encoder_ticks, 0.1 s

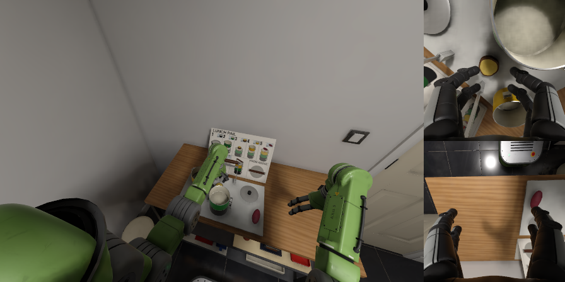R joints 14 -23 91 47 116 153 12, 467 -294 218, 0 0 -100, 0 100 0, 126, tips 18 -74 147, 18 74 147, -18 74 147, -18 -74 147. L joints -7 11 46 41 42 -123 8, 581 134 96, 0 0 -100, -75 66 0, 52, tips 19 34 147, 18 -34 147, -18 -34 147, -18 34 147. Torso joints 834. Base. Camera 115 24 829, 72 22 -65, 29 -96 0
2207,1788,3083,2578,3365,3788,2182,126,18,-74,147,18,74,147,-18,74,147,-18,-74,147,1967,2178,2576,2517,2531,653,2142,52,19,34,147,18,-34,147,-18,-34,147,-18,34,147,834,0,0,2048

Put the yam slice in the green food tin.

2207,1790,3082,2577,3365,3787,2182,126,18,-74,147,18,74,147,-18,74,147,-18,-74,147,1962,2195,2541,2510,2508,692,2124,53,19,34,147,18,-34,147,-18,-34,147,-18,34,147,834,0,0,2048
